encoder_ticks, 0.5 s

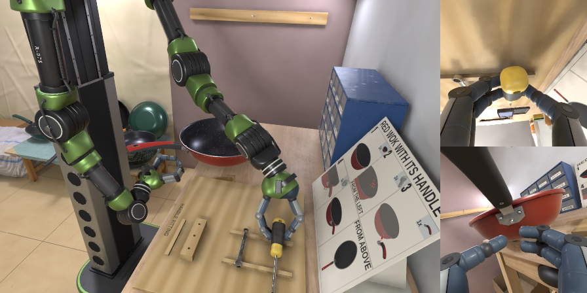R joints -7 -12 47 106 -110 -56, 268 -3 912, 57 75 35, 82 -51 -24, 16, tips 0 -17 129, 12 16 130, -12 15 130. L joints -36 37 39 -25 -22 -111, 657 -229 921, 16 -51 -84, 99 7 14, 25, tips 0 21 144, 12 -21 145, -12 -21 146. Torso joints 753. Base. Camera 679 -742 1439, -29 82 -49, 94 34 2
1964,1908,2579,3249,800,1415,16,0,-17,129,12,16,130,-12,15,130,1640,2470,2491,1759,1797,782,25,0,21,144,12,-21,145,-12,-21,146,753,0,0,2048

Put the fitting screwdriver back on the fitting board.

1968,1911,2575,3246,798,1415,16,0,-16,129,12,16,130,-12,15,130,1640,2481,2460,1734,1815,809,10,0,-6,132,12,2,135,-12,2,137,753,0,0,2048
